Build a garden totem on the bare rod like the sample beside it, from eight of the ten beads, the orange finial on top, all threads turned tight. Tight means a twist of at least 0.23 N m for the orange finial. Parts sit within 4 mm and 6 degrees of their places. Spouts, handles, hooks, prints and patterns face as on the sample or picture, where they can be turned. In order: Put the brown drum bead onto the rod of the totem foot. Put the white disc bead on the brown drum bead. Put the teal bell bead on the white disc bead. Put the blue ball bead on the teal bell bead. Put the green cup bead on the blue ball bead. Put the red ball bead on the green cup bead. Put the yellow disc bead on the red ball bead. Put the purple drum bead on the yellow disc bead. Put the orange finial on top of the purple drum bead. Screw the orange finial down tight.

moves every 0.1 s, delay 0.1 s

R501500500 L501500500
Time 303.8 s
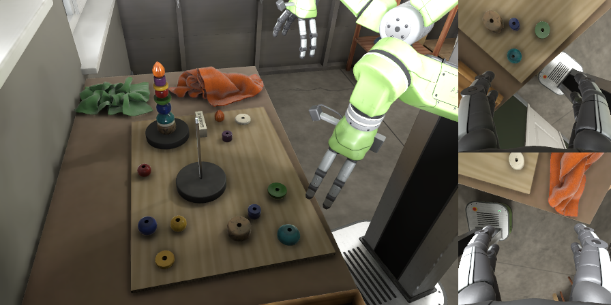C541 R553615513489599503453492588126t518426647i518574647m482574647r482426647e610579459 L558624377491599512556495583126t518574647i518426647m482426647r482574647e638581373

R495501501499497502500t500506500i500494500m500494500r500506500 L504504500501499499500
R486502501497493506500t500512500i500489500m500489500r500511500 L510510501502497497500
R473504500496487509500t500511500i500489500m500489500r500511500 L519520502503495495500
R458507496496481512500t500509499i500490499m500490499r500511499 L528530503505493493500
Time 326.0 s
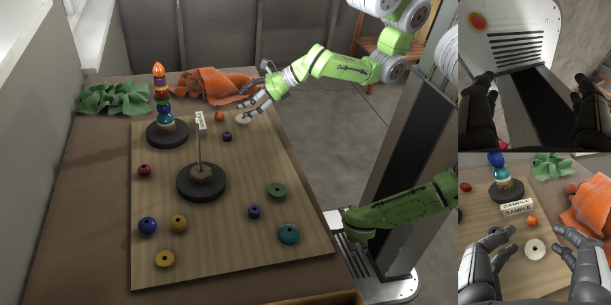C541 R515652481420560507508500600059t518462646i518537646m482538646r482462646e631634511 L609744430524583551480453586126t518574647i518426647m482426647r482574647e651641398

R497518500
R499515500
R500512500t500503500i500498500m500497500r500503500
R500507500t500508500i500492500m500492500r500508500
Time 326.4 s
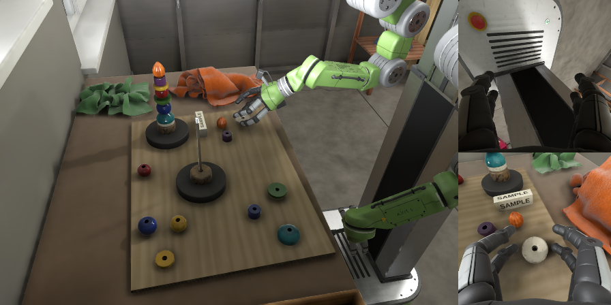C541 R513660482421560507508500600059t518462646i518537646m482538646r482462646e631636511 L609744430524582551480453586126t518574647i518426647m482426647r482574647e651641398

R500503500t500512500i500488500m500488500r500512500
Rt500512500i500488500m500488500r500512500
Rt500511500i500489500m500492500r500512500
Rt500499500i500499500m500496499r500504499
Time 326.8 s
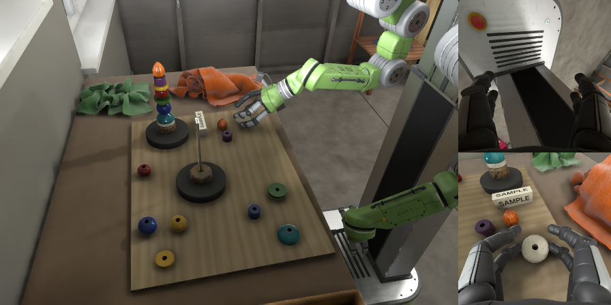C541 R513661482420560507508500600038t518473646i518527646m482532647r482469647e631636511 L609744430524582551481453586126t518574647i518426647m482426647r482574647e651641398

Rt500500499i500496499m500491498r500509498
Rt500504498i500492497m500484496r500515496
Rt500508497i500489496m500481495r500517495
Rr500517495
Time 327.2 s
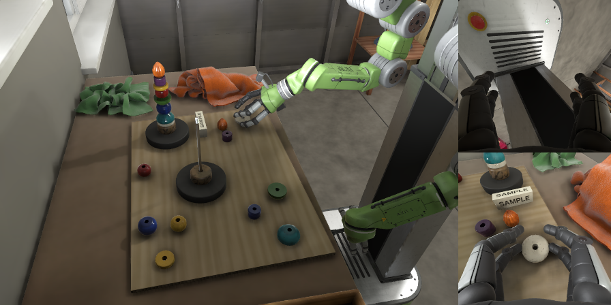C541 R513661482420560507508500600028t518477645i518521645m482532647r482470647e631636511 L609744430524582551481453586126t518574647i518426647m482426647r482574647e651641398

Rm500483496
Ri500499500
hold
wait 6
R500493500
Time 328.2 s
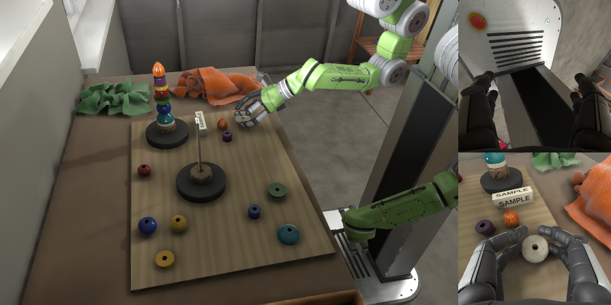C541 R513661481420560507508500600015t518483643i518513643m482531646r482470647e631636511 L609744430524582551481452586126t518574647i518426647m482426647r482574647e651641398

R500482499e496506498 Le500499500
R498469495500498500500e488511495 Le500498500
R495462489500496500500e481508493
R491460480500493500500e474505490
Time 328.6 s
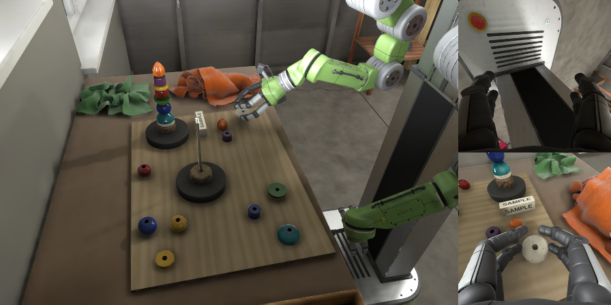C541 R513652480420560505506500600015t518483643i518513643m482531646r482470647e629638510 L609744430524583551480453586126t518574647i518426647m482426647r482574647e651641398

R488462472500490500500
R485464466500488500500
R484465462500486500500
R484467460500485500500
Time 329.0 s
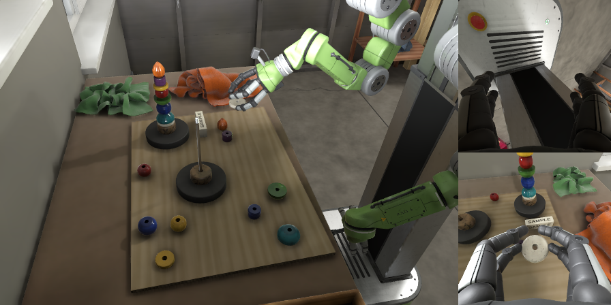C541 R507636467420560493491500600015t518483643i518513643m482531646r482470647e615640504 L609744430524582551480453586126t518574647i518426647m482426647r482574647e650641398

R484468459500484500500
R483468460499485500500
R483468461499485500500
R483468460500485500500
